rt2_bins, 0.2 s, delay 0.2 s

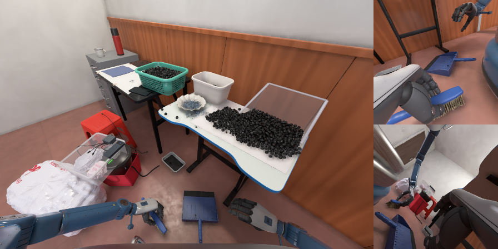R 432 -289 229, 44 62 -65, 17 66 74, 79, tips 21 16 177, 30 117 178, 6 117 178, -18 118 173, -39 121 155. L 456 195 67, -23 -30 -93, -66 75 -7, 30, tips 21 -37 177, 30 -88 178, 6 -88 178, -18 -87 173, -39 -85 155. Head 0 40. Camera 139 -1 1160, 76 0 -65, 0 -100 0

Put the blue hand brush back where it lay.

0 128 128 128 128 128 128 106 128 128 128 128 128 128 128 128 128 128 128 128 128 128 128 128 127 128 128 128 128 227 128 128 128 128 128 128 128 128 128 128 128 128 128 128 128 128 128
